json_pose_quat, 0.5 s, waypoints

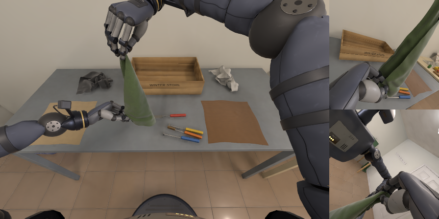R 462 110 448, -28 45 -85, -82 34 45, 0, tips 14 47 121, 21 57 125, 4 54 125, -12 51 122, -27 53 109. L 425 143 213, -10 -88 -47, -99 11 0, 0, tips 14 -47 122, 21 -56 126, 4 -54 124, -12 -49 122, -27 -51 110. Base. Head 0 50. Camera 127 0 616, 64 0 -77, 0 -100 0
{"right": {"position": [0.462, 0.110, 0.448], "rotation": [0.002, 0.504, -0.819, -0.276], "gripper": 0.000, "thumb": [0.014, 0.047, 0.121], "index": [0.021, 0.057, 0.125], "middle": [0.004, 0.054, 0.125], "ring": [-0.012, 0.051, 0.122], "little": [-0.027, 0.053, 0.109]}, "left": {"position": [0.425, 0.143, 0.213], "rotation": [0.384, 0.570, -0.640, 0.344], "gripper": 0.000, "thumb": [0.014, -0.047, 0.122], "index": [0.021, -0.056, 0.126], "middle": [0.004, -0.054, 0.124], "ring": [-0.012, -0.049, 0.122], "little": [-0.027, -0.051, 0.110]}, "base": [0.000, 0.000, 0.000], "head": [0.001, 0.873]}

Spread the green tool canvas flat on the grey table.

{"right": {"thumb": [0.018, 0.064, 0.112], "index": [0.020, 0.042, 0.119], "middle": [0.004, 0.048, 0.122]}, "left": {"position": [0.424, 0.143, 0.213], "thumb": [0.018, -0.063, 0.114], "index": [0.020, -0.041, 0.120], "middle": [0.005, -0.048, 0.122]}}
